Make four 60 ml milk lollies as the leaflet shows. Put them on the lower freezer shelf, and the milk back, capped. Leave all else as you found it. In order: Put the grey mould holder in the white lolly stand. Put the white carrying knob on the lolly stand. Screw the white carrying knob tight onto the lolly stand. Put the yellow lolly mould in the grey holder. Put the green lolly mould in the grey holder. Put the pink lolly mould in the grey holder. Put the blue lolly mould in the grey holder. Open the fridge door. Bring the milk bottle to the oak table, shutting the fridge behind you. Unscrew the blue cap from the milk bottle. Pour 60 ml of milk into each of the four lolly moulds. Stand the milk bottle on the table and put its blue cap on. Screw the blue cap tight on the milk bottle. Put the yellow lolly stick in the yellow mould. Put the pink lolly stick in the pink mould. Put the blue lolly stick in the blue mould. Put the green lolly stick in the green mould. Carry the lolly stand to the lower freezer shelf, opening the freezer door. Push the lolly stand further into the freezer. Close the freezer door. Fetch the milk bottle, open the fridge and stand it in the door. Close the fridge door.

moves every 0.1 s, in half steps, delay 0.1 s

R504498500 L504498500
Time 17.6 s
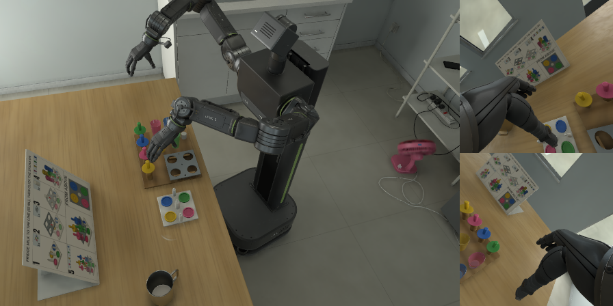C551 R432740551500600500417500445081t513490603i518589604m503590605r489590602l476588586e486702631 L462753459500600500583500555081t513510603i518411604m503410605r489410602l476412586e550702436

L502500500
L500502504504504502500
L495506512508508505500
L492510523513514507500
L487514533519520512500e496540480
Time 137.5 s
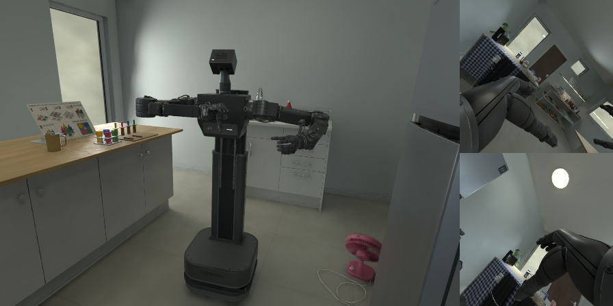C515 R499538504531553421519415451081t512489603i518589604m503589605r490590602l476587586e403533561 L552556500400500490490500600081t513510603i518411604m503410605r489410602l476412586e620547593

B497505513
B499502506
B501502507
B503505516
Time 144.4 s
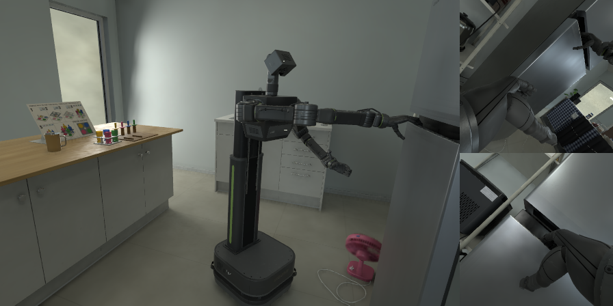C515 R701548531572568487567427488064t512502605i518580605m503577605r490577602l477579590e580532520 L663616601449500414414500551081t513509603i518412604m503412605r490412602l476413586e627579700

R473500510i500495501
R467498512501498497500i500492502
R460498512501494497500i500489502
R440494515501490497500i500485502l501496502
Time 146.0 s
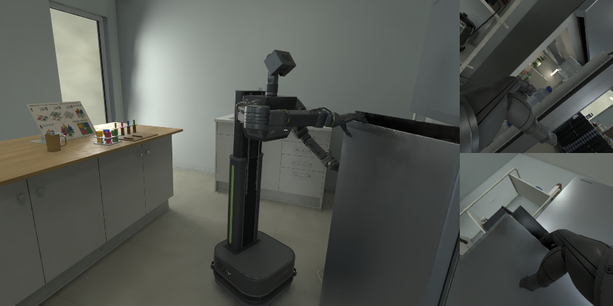C515 R638547532572568513567427513062t513502605i517577606m503577605r489577602l477579590e521532494 L663616601449500414414500551081t513509603i518412604m503412605r490412602l476413586e627579700

R369500456502476499500l499500500
R373500451500476500500
R376500444501476502500i501499500e376472540
R379500438501476502500e392482543
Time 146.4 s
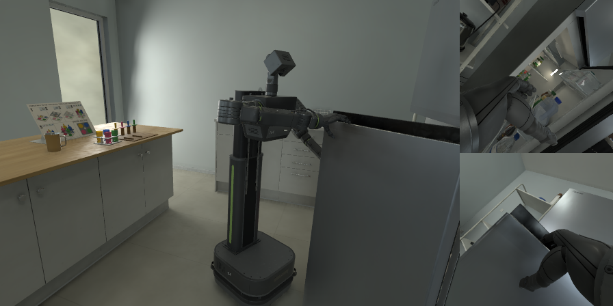C515 R618547525571567522564426521062t513502605i517577606m503577605r489577602l477579590e503529497 L663616601449500414414500551081t513509603i518412604m503412605r490412602l476413586e627579700

R382502431501476502500l500499500e404500543
R387502425501478502500
R391502420501478502500i499500500
R400502419499478503500
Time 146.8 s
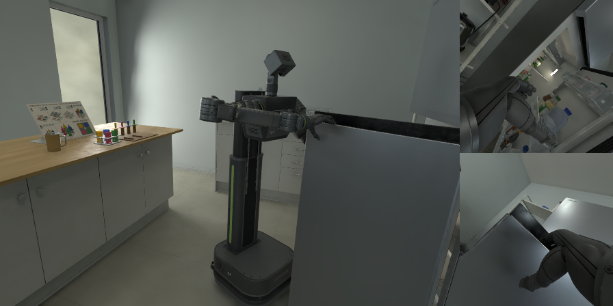C515 R598547513567567531560426529062t513502605i518577606m503577605r489577602l477578591e485528504 L663616601449500414414500551081t513509603i518412604m503412605r490412602l476413586e627579700

R410502423499480503500
R425502432499482503500l500501500
R439502442501484502500
R456502457501488502500
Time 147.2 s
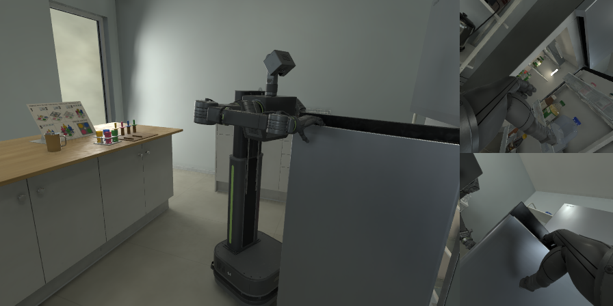C515 R582547498563567539556426537062t513502605i517577605m503577605r489577602l476579590e479531507 L662616600449500414414500551081t513509603i518412604m503412605r490412602l476413586e627579699

R471500469l501499500
R485500484499496503500
Ri501502500
R499500503
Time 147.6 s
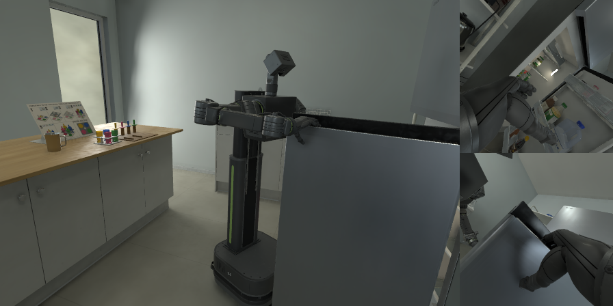C515 R578547494561567541556426538061t513502605i517575606m503577605r489577602l477578590e480531507 L662616600449500414414500551081t513509603i518412604m503412605r490412602l476413586e627579699

Ri501503500
Ri501503499
hold
Rl499500500
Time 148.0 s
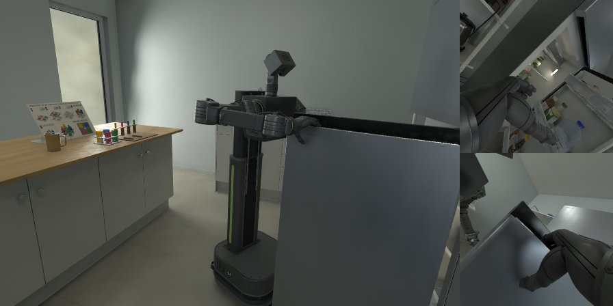C515 R578547494561568541556427539062t513502605i518576605m503577605r489577602l477578590e480530507 L663616601449500414414500551081t513509603i518412604m503412605r490412602l476413586e627579700

L497502495
L493506481
L485512458500502500500
L476520432
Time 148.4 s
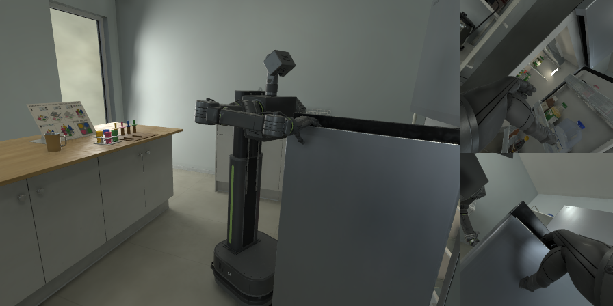C515 R578547494561568541556427539062t513502605i518577605m503577605r489577602l477579590e480530507 L661617597449500414414500551081t513509603i518412604m503412605r490412602l476413586e627581698

L469528411500504500500
Rl499499500 L463532398502504499500
Ri500502501l499499500 L461534392502506499500
Rl499500500 L462534389
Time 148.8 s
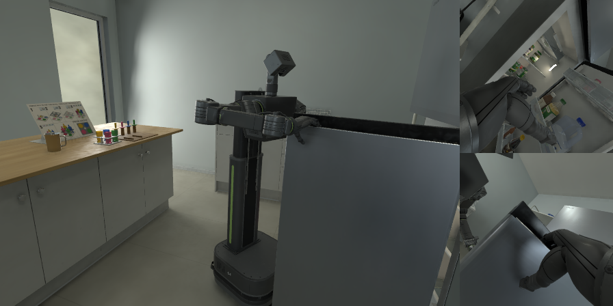C515 R578547494561568541556427539062t513502605i518577605m503577605r489577602l477578590e480530507 L656622582447499415415500553081t513509603i518412604m503412605r490412602l476413586e628588691

L462534389502506499500
Rl499500499 L462534389
L462534389502504499500
Ri500501499l499500499 L462534389502504499500e492546403
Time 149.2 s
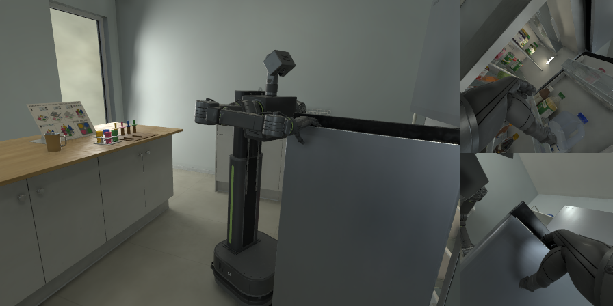C515 R578547494561568541556427539062t513502605i518577606m503577605r489577602l477579590e480530507 L649629560444499417417500556081t513509603i518412604m503412605r490412602l476413586e630600672

L462534389503506501500e490540399
Rl499501499 L460534390e489534395
L460534390502504499500e489528391
Rl499501499 L462534389502504499500e487522387
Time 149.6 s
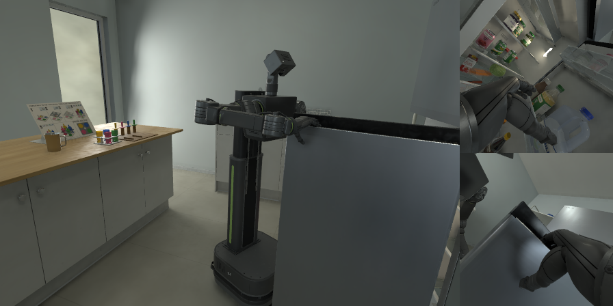C515 R578547494561568541556427539062t513502605i518577605m503577605r489577602l477579590e480530507 L643634543442499419419500558081t513509603i518412604m503412605r490412602l476413586e628606658

Rl499501499 L463534391502504499500e484516382
Rl499501499 L463532395502504499500e482506380
L468528409502504499500e483498392
Ri499500500 L474520431e486494416
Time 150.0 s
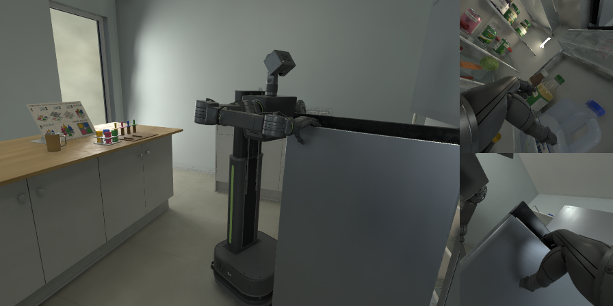C515 R578547494561568541556427539062t513502605i518577605m503577605r489577602l477579590e480530507 L637640524439499420420500561081t513509603i518412604m503412605r490412602l476413586e625609638

Rl498501499 L485514458e491496446
Rl498501499 L493506481e495498474
Rl498501499 Le498500489
Rl499502499
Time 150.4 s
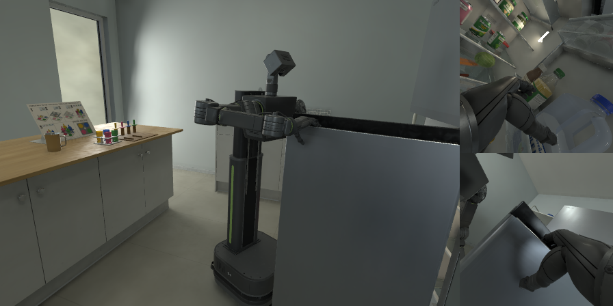C515 R578547494561568541556427539062t513502605i517577605m503577605r489577602l476580590e480530507 L634642516439500421421500561081t513509603i518412604m503412605r490412602l476413586e624608626

Ri501500500
hold
L499498503500502500500
L498498501
L495498496500500500500
Rl499501499 L489500490500498500500
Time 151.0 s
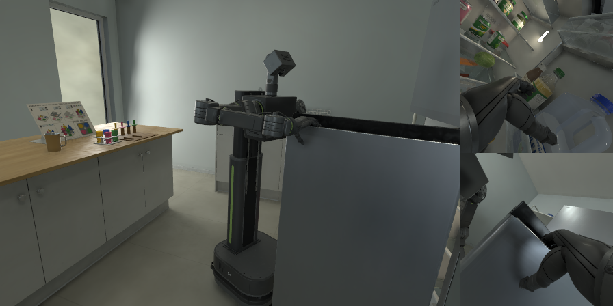C515 R578547494561568541556427539062t513502605i518576605m503577605r489577602l476580590e480530507 L634642516438500421421500562081t513509603i518412604m503412605r490412602l476413586e624608626

Rl499501499 L479500482500496500500
Rl499501499 L471500473500494500500
Rl499502499 L467498467
L466498465500496500500
